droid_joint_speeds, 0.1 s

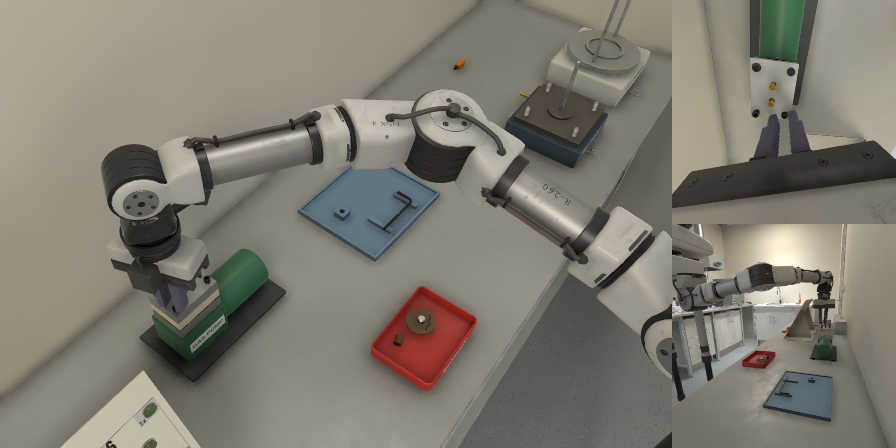R joints 10 102 -95 67 104 -91 129, 822 249 153, -1 0 -100, -96 -28 1, 15. Torso joints 612. Base. Camera 379 533 866, 36 -55 -75, -82 -57 3

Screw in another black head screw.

[-0.03, 0.03, -0.01, -0.08, -0.02, -0.08, -2.22, 0.87, 0.005, 0.000, 0.000, 0.00]
